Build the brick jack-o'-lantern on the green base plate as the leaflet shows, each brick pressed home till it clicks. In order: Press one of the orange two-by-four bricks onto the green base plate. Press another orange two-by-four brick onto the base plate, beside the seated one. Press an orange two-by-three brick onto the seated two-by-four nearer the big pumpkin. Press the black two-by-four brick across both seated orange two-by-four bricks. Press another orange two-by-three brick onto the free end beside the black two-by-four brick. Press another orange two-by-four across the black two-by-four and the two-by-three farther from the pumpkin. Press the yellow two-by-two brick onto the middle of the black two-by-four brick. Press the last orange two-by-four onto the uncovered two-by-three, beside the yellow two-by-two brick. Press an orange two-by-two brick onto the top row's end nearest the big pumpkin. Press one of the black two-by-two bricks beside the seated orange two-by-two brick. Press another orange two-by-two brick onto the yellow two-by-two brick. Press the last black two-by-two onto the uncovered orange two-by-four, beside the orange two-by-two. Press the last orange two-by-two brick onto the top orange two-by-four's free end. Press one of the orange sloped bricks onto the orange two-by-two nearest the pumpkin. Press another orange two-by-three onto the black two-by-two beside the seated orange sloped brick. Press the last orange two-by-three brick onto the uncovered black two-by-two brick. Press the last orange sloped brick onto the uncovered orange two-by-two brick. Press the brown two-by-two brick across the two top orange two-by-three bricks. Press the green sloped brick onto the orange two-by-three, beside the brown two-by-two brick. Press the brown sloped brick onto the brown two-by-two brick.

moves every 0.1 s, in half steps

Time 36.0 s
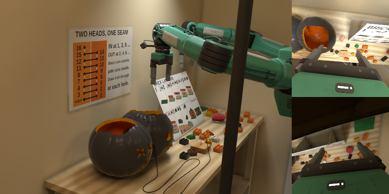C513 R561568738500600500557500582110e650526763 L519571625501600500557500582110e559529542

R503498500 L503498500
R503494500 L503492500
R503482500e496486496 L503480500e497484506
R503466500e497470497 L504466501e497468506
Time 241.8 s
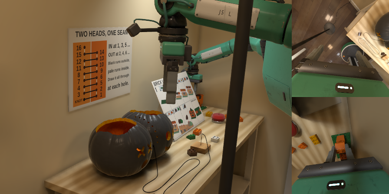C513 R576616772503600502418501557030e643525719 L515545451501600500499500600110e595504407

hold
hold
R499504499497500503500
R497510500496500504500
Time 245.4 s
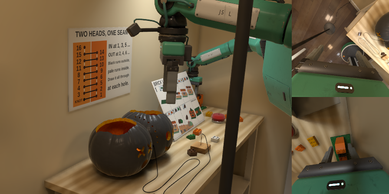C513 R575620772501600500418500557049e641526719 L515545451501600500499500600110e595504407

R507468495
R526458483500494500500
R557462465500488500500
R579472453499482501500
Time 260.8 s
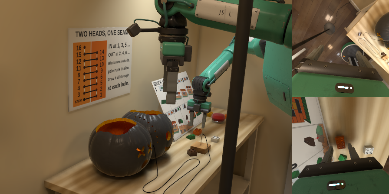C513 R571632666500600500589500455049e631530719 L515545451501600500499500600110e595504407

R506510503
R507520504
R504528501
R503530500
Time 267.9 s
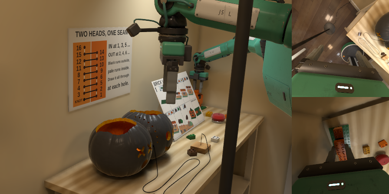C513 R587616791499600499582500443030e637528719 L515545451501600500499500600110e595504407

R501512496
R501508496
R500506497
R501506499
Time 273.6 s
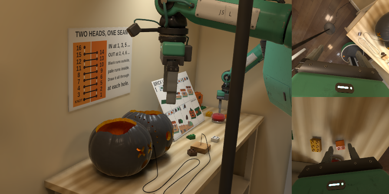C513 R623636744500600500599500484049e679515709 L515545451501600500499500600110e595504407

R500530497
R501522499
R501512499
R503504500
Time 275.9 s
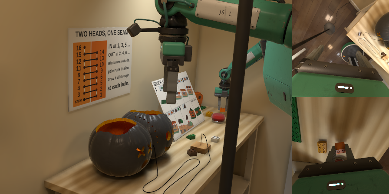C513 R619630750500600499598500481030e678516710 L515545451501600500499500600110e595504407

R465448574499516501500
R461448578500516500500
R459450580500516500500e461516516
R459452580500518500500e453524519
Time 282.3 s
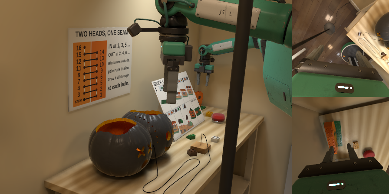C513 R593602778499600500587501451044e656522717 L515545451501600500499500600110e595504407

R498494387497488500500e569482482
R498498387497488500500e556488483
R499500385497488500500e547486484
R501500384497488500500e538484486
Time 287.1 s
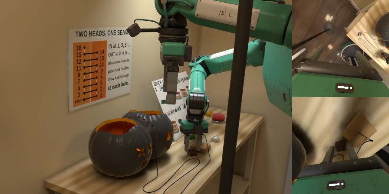C513 R556638599500600500595500531044e573561688 L515545450501600500499500600110e595504407

R501514501
hold
R503500500
R503500500499502501460
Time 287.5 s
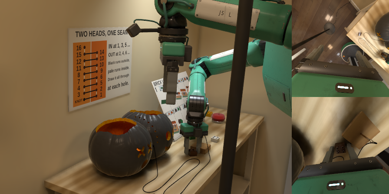C513 R556640599500600500595500531044e573562687 L515545450501600500499500600110e595504407

R501500501500502500460
R501498501500500500466
hold
hold
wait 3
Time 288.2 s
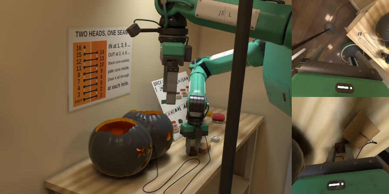C513 R556640599500600500595500531030e573562687 L515545450501600500499500600110e595504407

R501492501
R500482503
R499466507
R495452514
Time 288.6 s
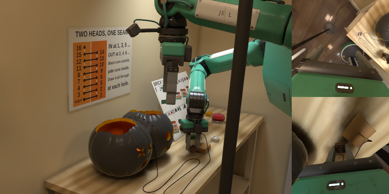C513 R555635600499600499595501531030e573560689 L515545450501600500499500600110e595504407

R483436533
R473424554
R475426572500504500500e539438549
R484436583500508500500
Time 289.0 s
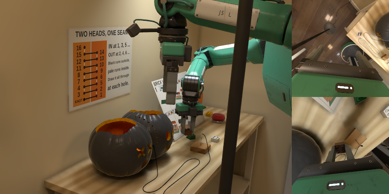C513 R550620613499600499596501529030e579549697 L515545450501600500499500600110e595504407

R500450595500512500500
R514466603500516500500
R526478605500518500500
R534486605501518499500
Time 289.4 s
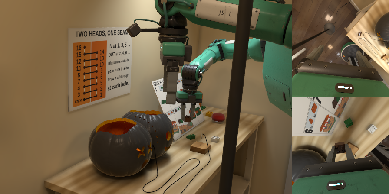C513 R553613635499600499599501517030e600540711 L515545451501600500499500600110e595504407

R540492604501516499500
R543496604500516500500
R543498604500518500500
R543496602501518501500
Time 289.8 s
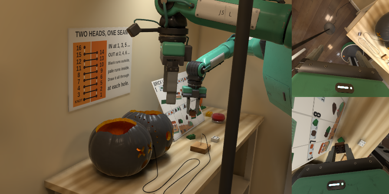C513 R562612658499600499600501504030e625531718 L515545451501600500499500600110e595504407

R543498602501518501500
R544498603500518500500
R544496603501518499500e590472496
R543496602501518499500
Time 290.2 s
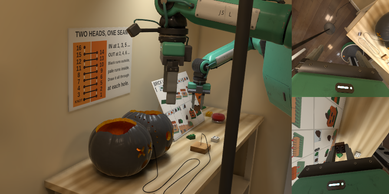C513 R571612680499600499599501490030e647523719 L515545451501600500499500600110e595504407

R543496602500518500500
R544498603500518500500
R543498602501518501500e560482485
R543496602501518501500e552486485
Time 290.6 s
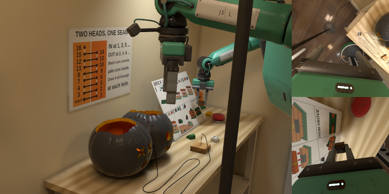C513 R580611703498600499597501476030e663518715 L515545451501600500499500600110e595504407

R543496602500518500500e546488485
R544496603500516500500
R543496602501516499500
R543496602503518500500
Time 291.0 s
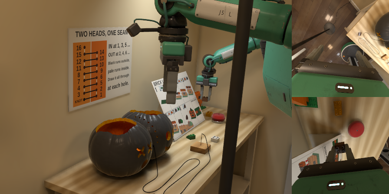C513 R589611726499600499593501464030e671515712 L515545451501600500499500600110e595505407

R543498602501518501500e520502494
R543496602500518500500e511508497
R538496603500518500500e499508501
R533496603501518501500e489512506
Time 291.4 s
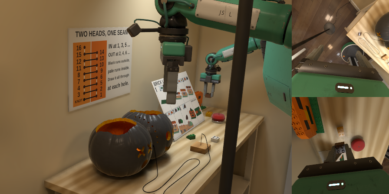C513 R598611749498600499587501451030e674516712 L515545451501600500499500600110e595504407

R520496605503518500500e476516511
R509496606501516499500
R486496601
R464496592
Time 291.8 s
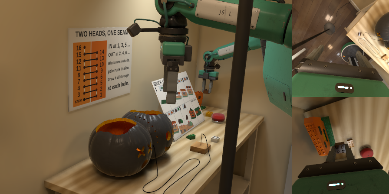C513 R597610772498600499582501443030e665520715 L515545451501600500499500600110e595504407

R448498577503500500500
R442498563
R451500547
R466502531
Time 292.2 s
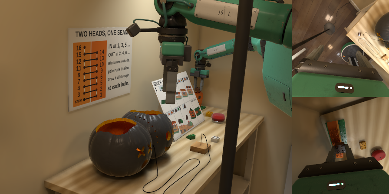C513 R586611785498600499582501443030e646525719 L515545451501600500499500600110e595504407

R482500513
R494498503
hold
hold
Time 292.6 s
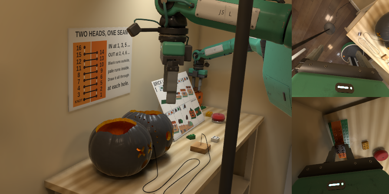C513 R584611786498600500582501443030e642526719 L515545451501600500499500600110e595504407

hold
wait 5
R504496496
hold
hold
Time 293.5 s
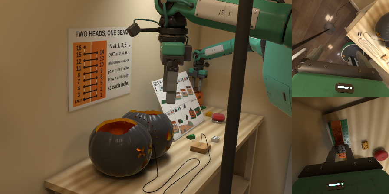C513 R584611786498600500582501443030e643526719 L515545451501600500499500600110e595504407

hold
R499506501499500499500
R497512503
R497510500
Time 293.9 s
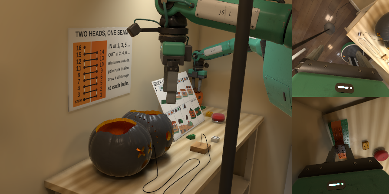C513 R584612786499600499582500443030e640527719 L515545451501600500499500600110e595504407

R501506499
R504504498
R501504499
R501508499
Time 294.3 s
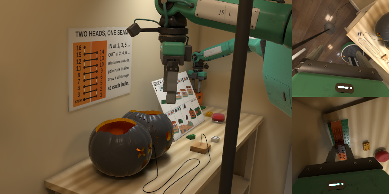C513 R584614787499600499582501443030e640527719 L515545451501600500499500600110e595504407

R501516499
R501522499
R501528499
R500522500
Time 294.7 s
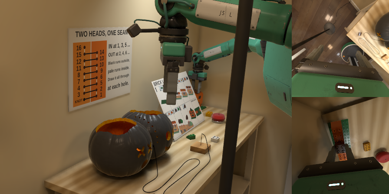C513 R584615786498600500582501443031e639527719 L515545450501600500499500600110e595504407

hold
R501516499
R501510499
R501508499
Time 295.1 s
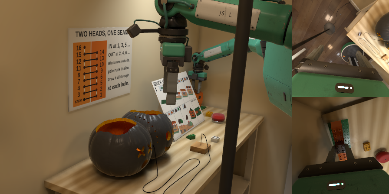C513 R584615786498600500582501443030e639527719 L515545450501600500499500600110e595504407

hold
hold
R501500501500500500500
hold
hold
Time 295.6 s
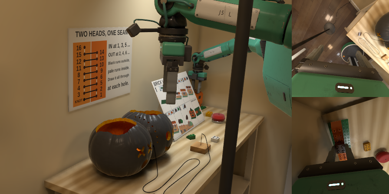C513 R584615787498600499582501443030e639527719 L515545451501600500499500600110e595504407

hold
R501498499
hold
hold
hold
R501498499500500500519
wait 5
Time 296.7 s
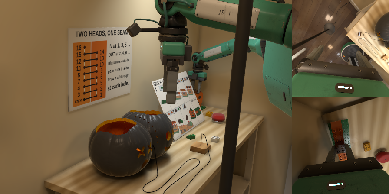C513 R584615787498600499582501443043e639527719 L515545451501600500499500600110e595504407

hold
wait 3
R503496497
R504484496499500499500
R504464496
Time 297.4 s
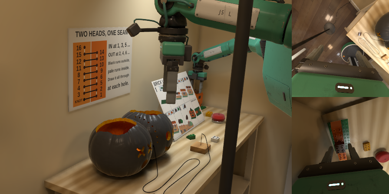C513 R584614786499600499582500443049e640527719 L515545451501600500499500600110e595504407

R510452474500496500500
R522452441500488500500
R530466414500480500500
R534486401500478500500e591474481
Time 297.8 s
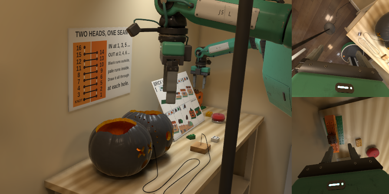C513 R588605775499600499587500450049e655521718 L515545451501600500499500600110e595504407

R535504397500478500500e583478478
R535514397500478500500e568478479
R537516395497478500500e561476478
R537516395497480500500e553476478
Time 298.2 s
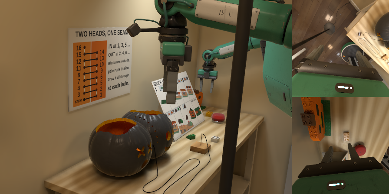C513 R595608753499600500594501466049e671516713 L515545451501600500499500600110e595504407

R537518395499478499500e547478478
R535520394499478499500e540482480
R528518393499478501500e533484482
R520520393499478501500e523486486
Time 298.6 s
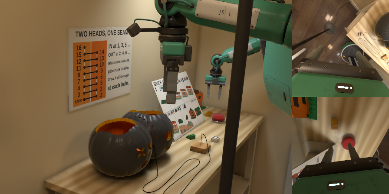C513 R602612730499600500598501481049e681512708 L515545451501600500499500600110e595504407

R508520393499480499500e507492495
R495520393499480499500e490500505
R483520395497478500500e478504512
R469520398499478501500e458510522
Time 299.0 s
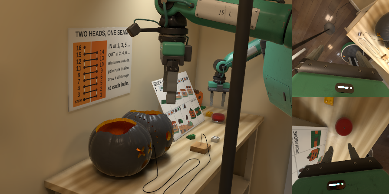C513 R601616707500600499600500498049e680511708 L515545451501600500499500600110e595504407

R456520403500478500500e440522529
R447518407500478500500e424530533
R440518412500478500500e412536533
R435518414499480501500e406540531
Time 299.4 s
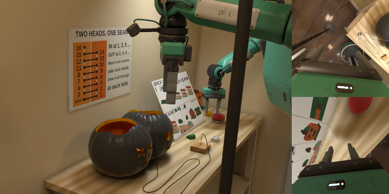C513 R590621686500600500599500514049e664517715 L515545451501600500499500600110e595504407

R437516415499480501500
R437516415500478500500
R437518415500478500500
R434518415499478501500
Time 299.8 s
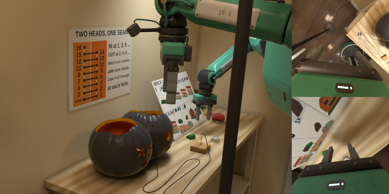C513 R576625668500600500595500530049e640527719 L515545451501600500499500600110e595504407

R439520419500478500500
R446520426500480500500
R456520441499480501500
R471520460499478501500
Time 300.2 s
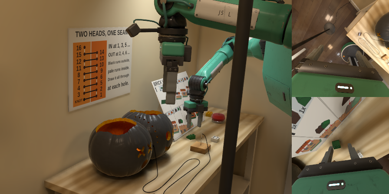C513 R563630652500600500589500545049e618536717 L515545451501600500499500600110e595504407

R486514477500484500500
R495506490
hold
hold
hold
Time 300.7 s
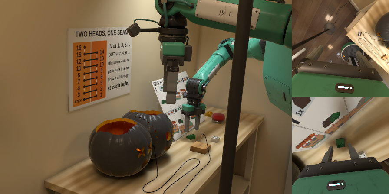C513 R561632649500600500586500551049e613538716 L515545451501600500499500600110e595504407

hold
R501500501
hold
R501500501
R501498501
R501498501
hold
R501502501
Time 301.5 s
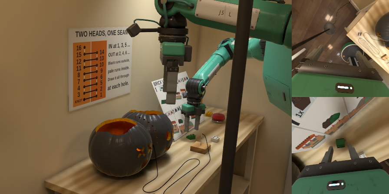C513 R561632649500600500586500551049e613538716 L515545451501600500499500600110e595504407

R501514501
R501526501
R501530501
R501530501
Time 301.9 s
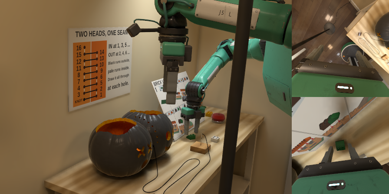C513 R561637650500600500586500551049e612539715 L515545451501600500499500600110e595504407

R501522501
R501512499
R501504499
hold
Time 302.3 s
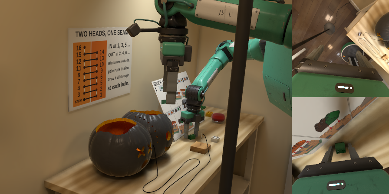C513 R561640650500600500586500551049e611541714 L515545451501600500499500600110e595504407

R501500501500500500460
R503500500500500500460
R503498500499500501463
hold
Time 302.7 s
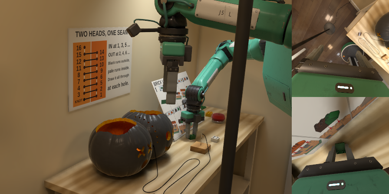C513 R561640650500600499586501551030e611541715 L515545451501600500499500600110e595504407

R501498501500500500500
hold
hold
R501498499
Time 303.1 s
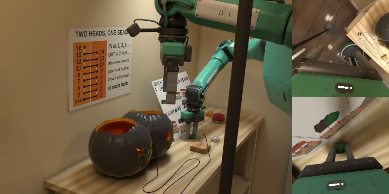C513 R561640650500600499586500551030e611541715 L515545451501600500499500600110e595504407

R501492499
R503482500
R503466503
R503448506
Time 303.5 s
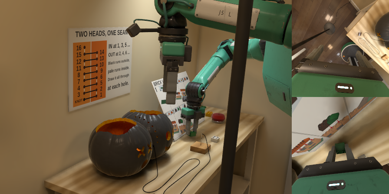C513 R561635650500600499586501551030e613539715 L515545451501600500499500600110e595504407

R511428521500508500500
R520416540500518500500
R530424562500520500500
R539442579500520500500
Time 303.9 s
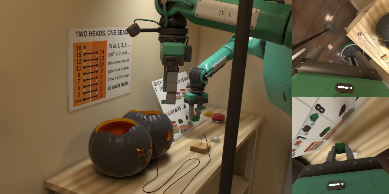C513 R566619660499600499591501541030e627531719 L515545451501600500499500600110e595504407

R543460592500522500500
R545474596500522500500e605470498
R547484600499522499500e599478490
R547488600500522500500
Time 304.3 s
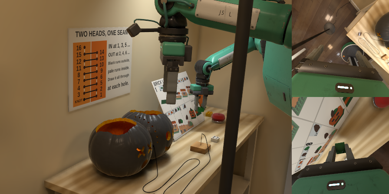C513 R575614682499600498597501524030e651523718 L515545451501600500499500600110e595504407

R547490600501522499500
R547490600501522499500
R544490600500520500500e561488480
R538488600500520500500e550492484
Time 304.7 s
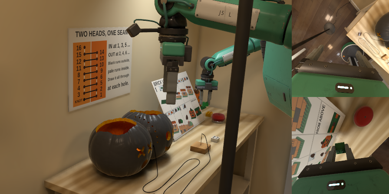C513 R585612704499600498600501509030e668518714 L515545451501600500499500600110e595504407

R534488602500522500500e540494486
R528490605501522501500e522494491
R523490605503522500500e513500495
R517488605501520499500e503502500
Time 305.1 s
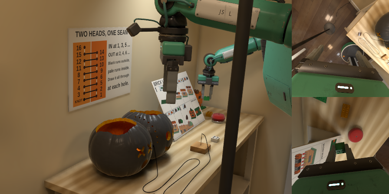C513 R590610727499600498600501492030e674517712 L515545451501600500499500600110e595504407

R512490606500520500500e490508505
R506488609500522500500e478510509
R502488608501522501500e469512513
R500490606503522500500e462514514
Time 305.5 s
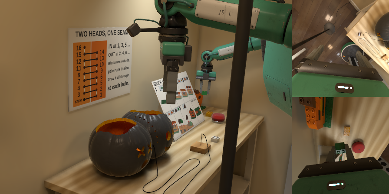C513 R591608751499600498597501476030e671520713 L515545451501600500499500600110e595504407

R497490606503520500500
R496488608501520501500
R497490606500522500500
R499492605501522499500
